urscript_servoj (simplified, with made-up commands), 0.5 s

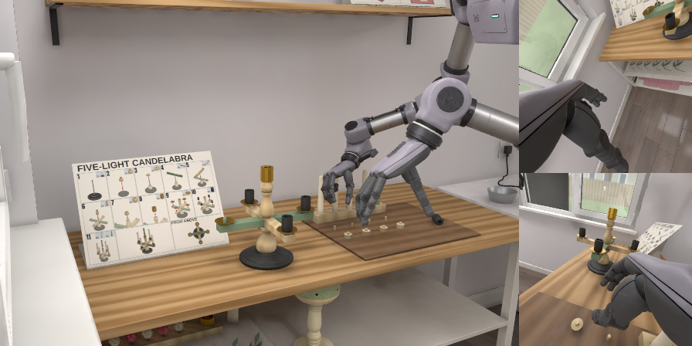R joints -6 29 72 94 -57 -62, 358 -321 121, -5 49 -87, 86 46 21, 43, tips 15 18 124, 23 76 126, 5 76 126, -11 40 66, -27 38 59. L joints -22 10 132 0 -82 0, 317 326 304, -15 16 -98, -99 4 16, 96, tips 15 12 123, 26 -105 124, 5 -106 125, -16 -106 122, -40 -102 103. Torso joints 790. Base. Camera 509 1230 618, 7 -96 -26, -100 -7 0
right: servoj([-0.1062, 0.5086, 1.2593, 1.6319, -0.9909, -1.0785])
right: rq_move(141)
right: set_thumb([0.015, 0.018, 0.124])
right: set_index([0.023, 0.076, 0.126])
right: set_middle([0.005, 0.076, 0.126])
right: set_ring([-0.011, 0.040, 0.066])
right: set_little([-0.027, 0.038, 0.059])
left: servoj([-0.3855, 0.1782, 2.3074, 0.0064, -1.4307, 0.0045])
left: rq_move(0)
left: set_thumb([0.015, 0.012, 0.123])
left: set_index([0.026, -0.105, 0.124])
left: set_middle([0.005, -0.106, 0.125])
left: set_ring([-0.016, -0.106, 0.122])
left: set_little([-0.040, -0.102, 0.103])
set_torso([0.790])
set_base([0.000, 0.000, 0.0000])

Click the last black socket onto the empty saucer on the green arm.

right: servoj([-0.4039, 0.6376, 1.2112, 2.0740, -0.8900, -1.3601])
right: rq_move(142)
right: set_ring([-0.011, 0.040, 0.065])
left: servoj([-0.3845, 0.1756, 2.3069, 0.0031, -1.4306, 0.0019])
set_base([0.000, 0.000, -0.0001])
